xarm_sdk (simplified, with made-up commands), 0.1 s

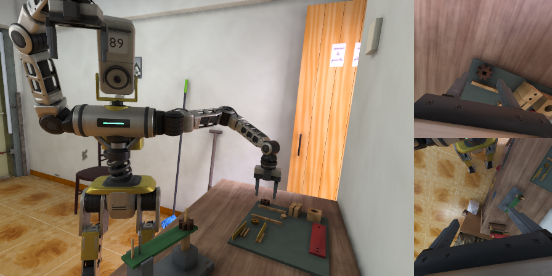R 340 -25 1411, 0 0 -100, 0 100 0, 110. L 124 631 919, 0 -1 -100, 47 88 -1, 63. Base. Camera 989 213 1311, -97 16 -17, 16 99 5
right.set_servo_cartesian([340.4, -25.2, 1410.6, 180.0, 0.0, 180.0])
right.set_gripper_position(850)
left.set_servo_cartesian([123.5, 630.5, 918.6, -179.6, 0.3, 151.8])
left.set_gripper_position(489)
base.move(0.0, 0.0, 0.0)

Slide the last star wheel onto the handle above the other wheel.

right.set_servo_cartesian([340.6, -25.3, 1410.4, 180.0, 0.0, 180.0])
left.set_servo_cartesian([120.0, 634.0, 917.6, -180.2, -0.1, 152.1])
base.move(0.0, -0.1, 0.0)
